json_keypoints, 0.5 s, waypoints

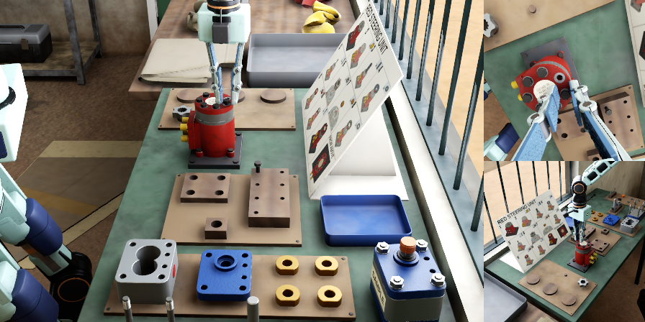R 510 37 969, -1 0 -100, 94 -33 -1, 19. Base. Camera 314 -1096 1527, 16 83 -53, 98 -21 -2
{"arm": {"points": [510.9, 37.1, 1088.8, 491.8, 43.7, 968.9, 528.7, 30.7, 968.7]}, "base": [0.0, 0.0, 0.000]}

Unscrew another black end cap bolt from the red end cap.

{"arm": {"points": [514.5, 30.9, 1088.6, 513.3, 51.3, 968.7, 515.1, 12.2, 968.5]}, "base": [-0.1, 0.0, 0.000]}
